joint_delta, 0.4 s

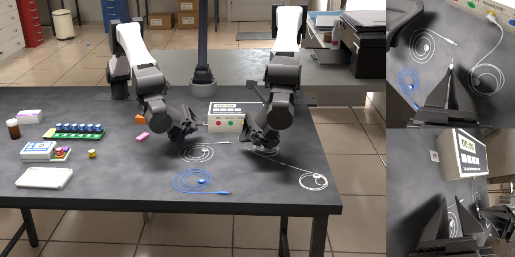R joints 29 54 59 68 38 15, 373 35 47, -40 68 -62, -5 66 75, 20. L joints 5 43 71 71 60 23, 441 169 45, -11 -49 -87, -36 83 -42, 5. Camera 1447 217 569, -88 -16 -44, -16 99 -4

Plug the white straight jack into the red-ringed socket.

L567477552468448413495
